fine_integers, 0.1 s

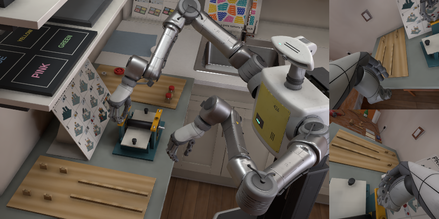R 677 -248 145, -1 0 -100, 86 50 -1, 19, tips 16 34 133, 26 68 135, 7 69 135, -11 47 60. L 526 59 183, 0 -1 -100, -100 2 0, 30, tips 15 -28 134, 25 -74 135, 7 -73 135, -11 -74 131. Base. Camera 1001 1096 1235, -29 -75 -60, -95 32 6
67669,-24825,14543,-15628,-27149,165,1862,1585,3369,13334,2622,6815,13456,674,6887,13476,-1067,4690,6012,52630,5937,18321,21900,-22445,82,2955,1480,-2770,13411,2540,-7366,13546,702,-7326,13509,-1116,-7404,13129,0,0,0

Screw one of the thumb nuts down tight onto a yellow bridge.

67761,-24797,14376,-19755,-24356,48,375,1390,5175,12797,2430,5992,13196,654,5993,13145,-1066,4697,6014,52640,5827,18297,21905,-22455,76,2949,1466,-2782,13410,2474,-7442,13546,699,-7261,13516,-1112,-7396,13122,0,0,0
